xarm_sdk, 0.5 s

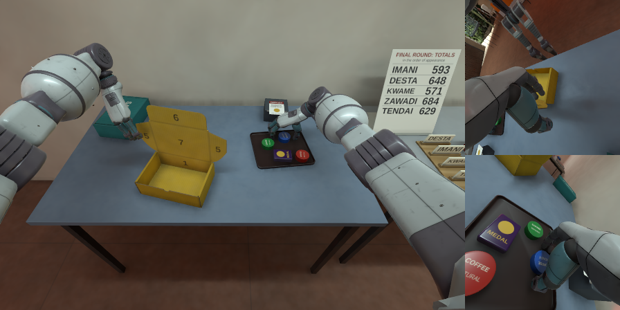R 874 -396 26, 16 -7 -98, 34 94 -1, 83, tips 21 6 153, 29 110 155, 5 109 155. L 848 251 195, 28 -13 -95, 92 32 23, 64, tips 21 -16 153, 30 -101 155, 6 -100 155. Base. Head -10 47. Camera 131 -13 750, 67 -12 -73, -17 -98 0
right.set_servo_cartesian([874.0, -396.4, 26.1, -179.5, 10.0, 160.5])
right.set_gripper_position(590)
right.move_thumb(21.3, 6.4, 153.3)
right.move_index(29.4, 109.5, 154.6)
right.move_middle(5.3, 109.2, 154.7)
left.set_servo_cartesian([848.2, 250.6, 195.0, 166.4, 12.1, 106.0])
left.set_gripper_position(458)
left.move_thumb(20.9, -15.9, 153.4)
left.move_index(30.3, -100.6, 155.0)
left.move_middle(6.2, -100.3, 154.9)
base.move(0.0, 0.0, 0.0)
head.move(-10.0, 47.0)

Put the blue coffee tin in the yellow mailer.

right.set_servo_cartesian([873.7, -396.7, 25.1, -179.4, 10.0, 160.6])
right.set_gripper_position(434)
right.move_thumb(21.4, 19.0, 153.3)
right.move_index(30.3, 97.3, 154.6)
right.move_middle(6.0, 96.4, 154.7)
left.set_servo_cartesian([848.3, 249.9, 195.4, 166.4, 12.1, 106.0])
left.set_gripper_position(459)
left.move_thumb(21.0, -15.7, 153.4)
left.move_index(30.3, -100.8, 155.0)
left.move_middle(6.2, -99.7, 155.0)
base.move(-0.2, 0.2, 0.0)
